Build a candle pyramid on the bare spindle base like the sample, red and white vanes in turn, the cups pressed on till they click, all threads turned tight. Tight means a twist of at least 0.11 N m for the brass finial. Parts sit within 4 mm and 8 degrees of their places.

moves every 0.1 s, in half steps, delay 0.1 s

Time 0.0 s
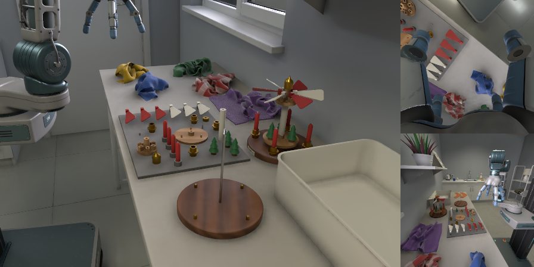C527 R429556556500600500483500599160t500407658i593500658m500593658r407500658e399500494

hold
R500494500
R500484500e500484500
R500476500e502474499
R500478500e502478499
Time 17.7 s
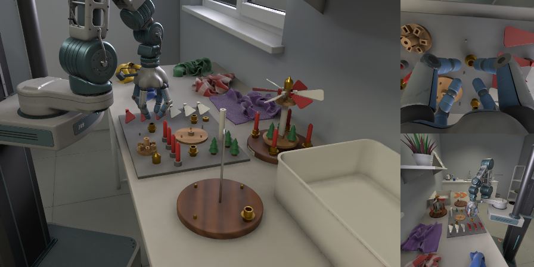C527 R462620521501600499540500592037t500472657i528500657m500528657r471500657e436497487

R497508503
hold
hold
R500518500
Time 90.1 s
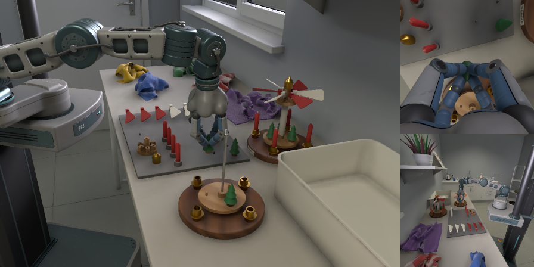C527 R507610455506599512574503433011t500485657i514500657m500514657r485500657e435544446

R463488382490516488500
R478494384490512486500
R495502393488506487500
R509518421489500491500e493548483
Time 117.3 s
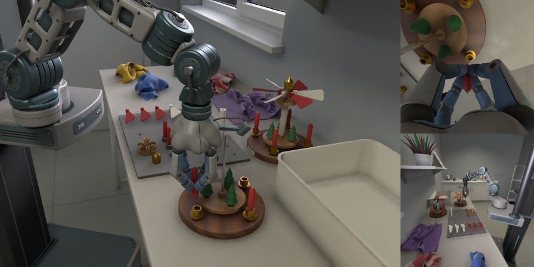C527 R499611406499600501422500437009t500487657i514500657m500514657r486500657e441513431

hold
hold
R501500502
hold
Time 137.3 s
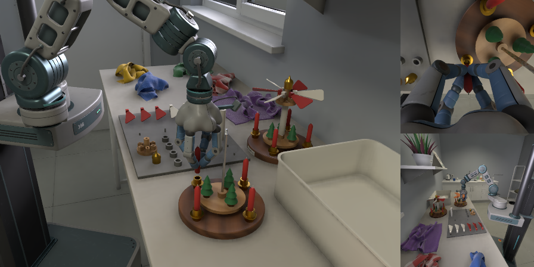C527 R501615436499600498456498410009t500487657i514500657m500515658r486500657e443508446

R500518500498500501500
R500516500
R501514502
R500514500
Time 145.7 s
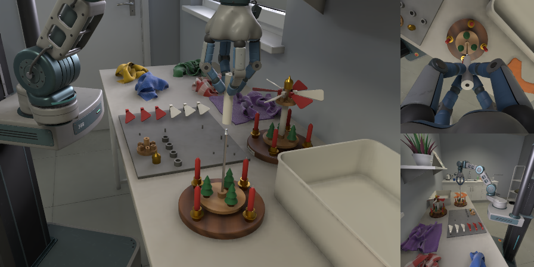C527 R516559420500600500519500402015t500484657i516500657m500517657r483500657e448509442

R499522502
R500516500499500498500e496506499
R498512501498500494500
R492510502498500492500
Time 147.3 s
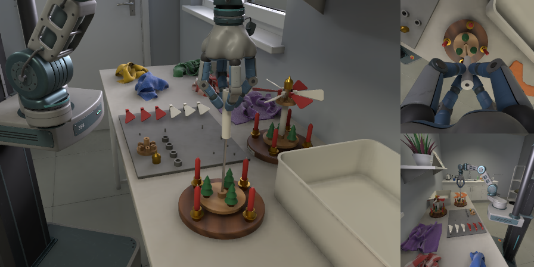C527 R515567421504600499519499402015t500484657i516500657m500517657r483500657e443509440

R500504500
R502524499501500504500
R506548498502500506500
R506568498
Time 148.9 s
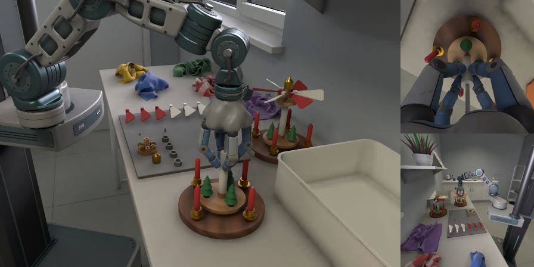C527 R516605420501600500519500402014t500484657i516500657m500517657r483500657e449517438

R500498500t500499500i501500500m500499500r501500500
Rt500498500i502500500m500502500r498500500
Rt500496500i504500500m500504500r496500500
Rt500491500i510500500m500510500r490500500
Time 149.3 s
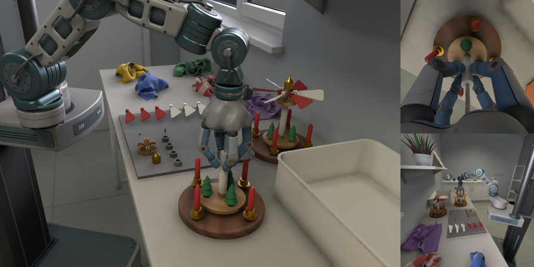C527 R516604420501600500519500402018t500482657i518500658m500519657r481500658e449517438

Rt500491500m500509500
Rt500494500i506500500m500505500r494500500
Rr498500500
R500494500
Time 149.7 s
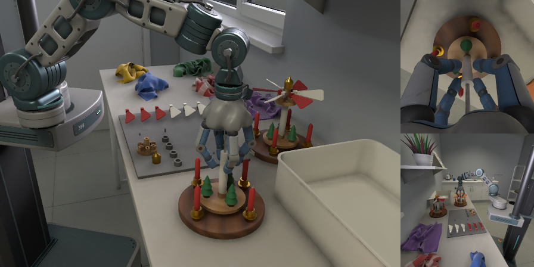C527 R516604421501600500519500402036t500473657i527500658m500527657r472500658e449517438

R500464500
R500428500
R498398501
R498390501
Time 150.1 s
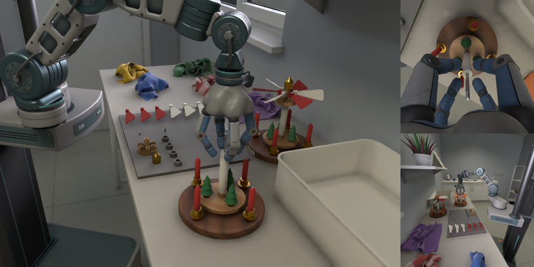C527 R515590421501600500519500402036t500473657i527500658m500527657r472500658e446513439

R497418503
R493458506
R486482516
R474490528
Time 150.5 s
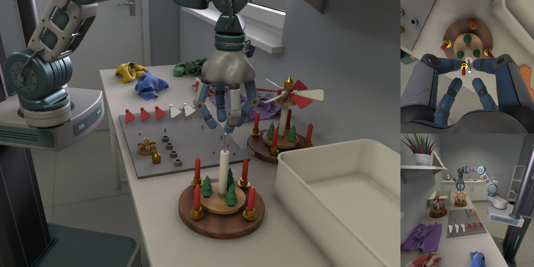C527 R514579422501600500519500402036t500473657i527500658m500527657r472500658e443509441

R454506550500502500500
R437522571e433474521
R426538587
R424548594
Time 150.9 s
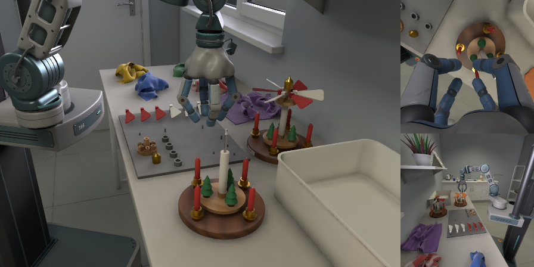C527 R501583436501600500518500402036t500473657i527500658m500527657r472500658e430504446

R425554597501500502500
R426556599
R423556598
R425556597
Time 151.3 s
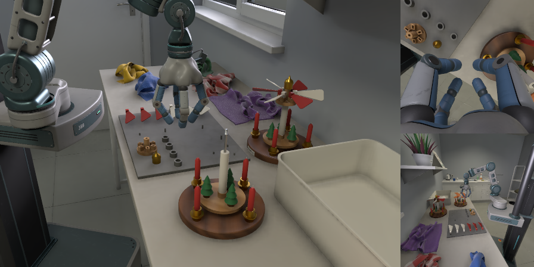C527 R487593455501600499518499402036t500473657i527500658m500527657r472500658e421501450

R425556597
R425558596
R428560593
R434562585
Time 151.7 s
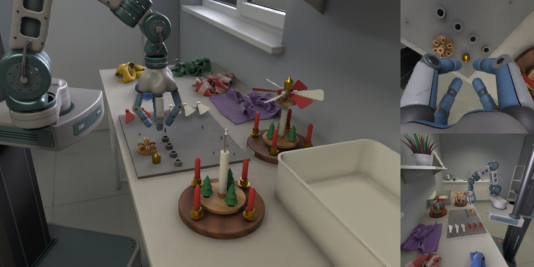C527 R471606476501600499518499402036t500473657i527500658m500527657r472500658e416499455

R451562563e517512533
R471554539e521516530
R486532516
hold
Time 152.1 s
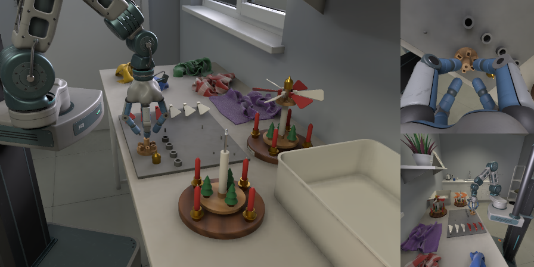C527 R461619488501600500518499402036t500473657i527500658m500527657r472500658e419501463

hold
hold
hold
hold
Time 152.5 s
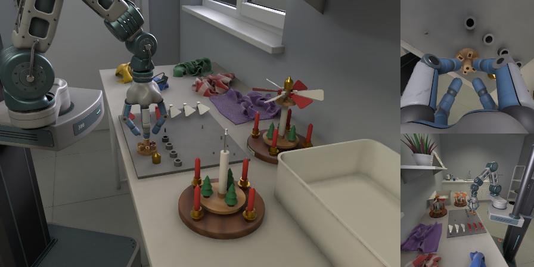C527 R461619488500600500518500402036t500473657i527500658m500527657r472500658e419501462

R502500499
hold
hold
hold
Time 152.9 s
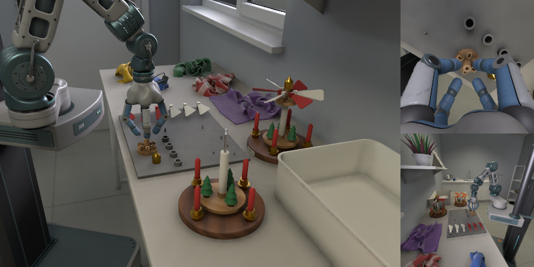C527 R462619488500600500518500402036t500473657i527500658m500527657r472500658e419501462

R500518500
R500534500
R500534500
R499526498
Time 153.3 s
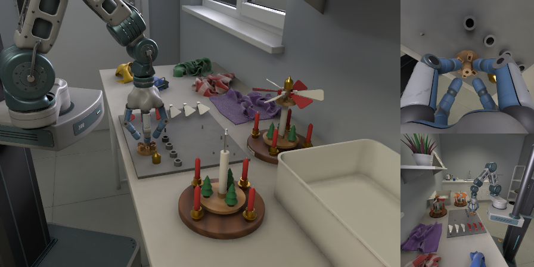C527 R462624488500600500518500402036t500473657i527500658m500527657r472500658e423503465

R499514498
hold
hold
R500502500t500504500i495500500m500495500r506500500
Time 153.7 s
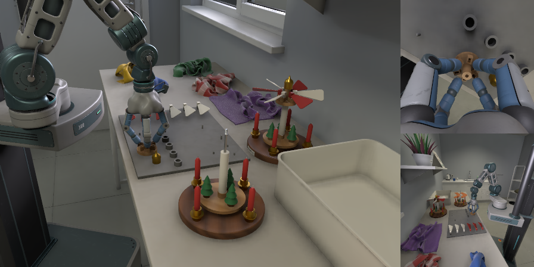C527 R462626488500600500518500402036t500473657i527500658m500527657r472500658e424503465

hold
Rt500505500i494500500m500495500r506500500
Rt500505500i494500500m500495500r506500500
Rt500505500i494500500m500495500r506500500
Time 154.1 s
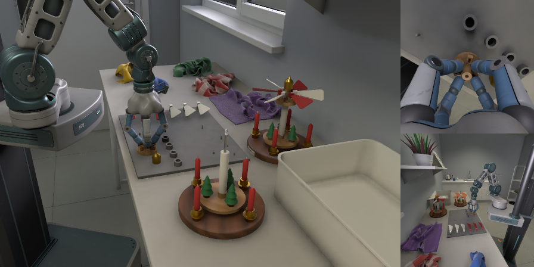C527 R462626488500600500518500402026t500477657i522500658m500522657r478500658e424503465

Rt500505500i494500500m500495500r506500500
Rt500505500i494500500m500495500r506500500
Rt500505500i499500499m500495500r501500499
R500502500t500501500i497500499m500499500r503500499
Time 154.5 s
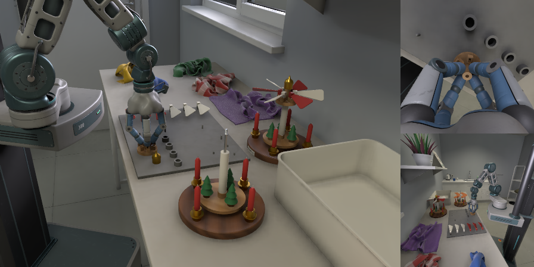C527 R462626488500600500518500402016t500483658i517500659m500517658r483500659e424503465

Rt500503498i492500496m500495497r508500496
R502496499t500506496i488500494m500490494r512500494
R506470492500502500500t500508496i485500493m500487493r515500493
R516442481500504500500i486500493m500488494r514500493
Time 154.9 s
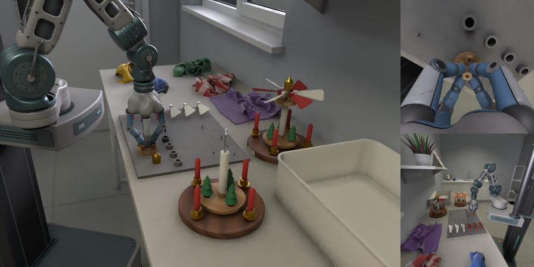C527 R462624487500600500518500402013t500484657i516500658m500516657r484500658e423503464

R532424460500506500500
R547418439501506502500
R558422426499508502500
R563426420498508501500
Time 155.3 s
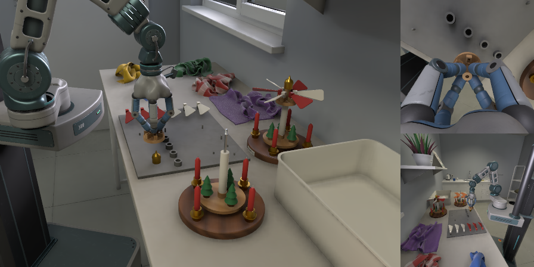C527 R470609478500600501513501401013t500484657i516500658m500516657r484500658e417499458

R567430419500508500500
R566432417500508500500
R566434415498508501500
R566434417498508499500
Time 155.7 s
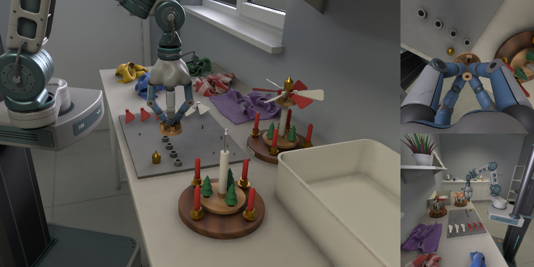C527 R484594460500600501507501400013t500484657i516500658m500516657r484500658e418499452

R566434417498508499500
R566434417500508500500
R568434417500508500500
R568436417498508499500e560526477
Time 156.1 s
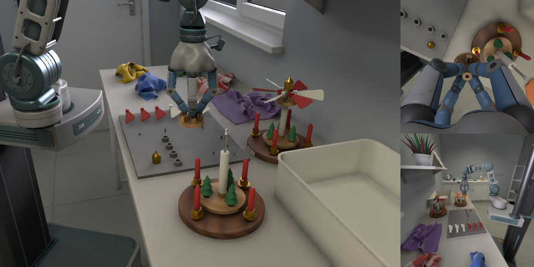C527 R498579442500600501501501400013t500484657i516500658m500516657r484500658e426501448

R566442417498508499500
R563454420500506500500
R555484437500504500500
R540508458498504499500
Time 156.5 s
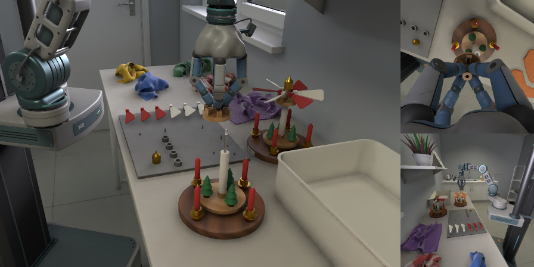C527 R512568424500600501496501400013t500484657i516500658m500516657r484500658e440507442

R519510480
R507504494
R502502499500500500500
R501502502
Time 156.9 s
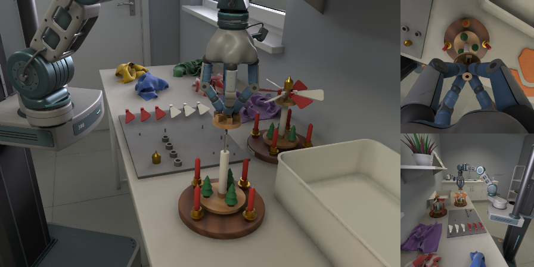C527 R515569420501600500495500400013t500484657i516500658m500516657r484500658e446510440

hold
hold
hold
hold
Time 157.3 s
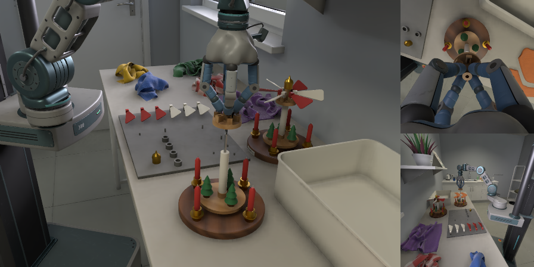C527 R515569420500600500495500400013t500484657i516500658m500516657r484500658e446510440

R500510500500512500500
R500518500502520499500
R500520500502514499500
R498518501500506500500
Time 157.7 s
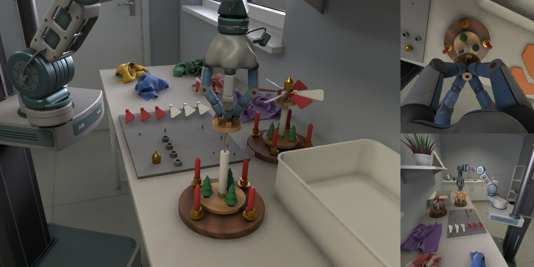C527 R516572420501600501486501401013t500484657i516500658m500516657r484500658e446510440

R496514501499502496500
R495508504498500492500
R494506502498500492500
R496506501498500492500
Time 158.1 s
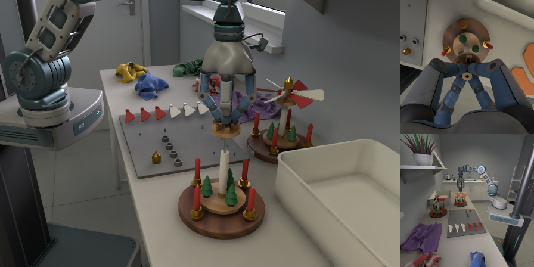C527 R515575420504600499485500401013t500484657i516500658m500516657r484500658e442509440

R498508501
R498508501
R502510499501500504500
R504512499502500508500
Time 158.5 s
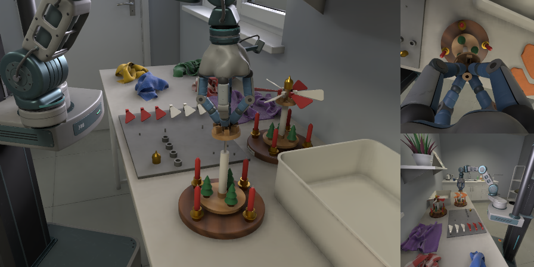C527 R515577420506600499485500401013t500484657i516500658m500516657r484500658e442509440

hold
hold
hold
R500500500
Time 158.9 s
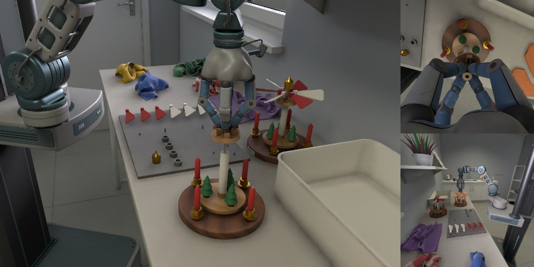C527 R515578420503600500485500401013t500484657i516500658m500516657r484500658e443510440

R500504500
R502522499501500504500
R504542499502500506500
R504546499
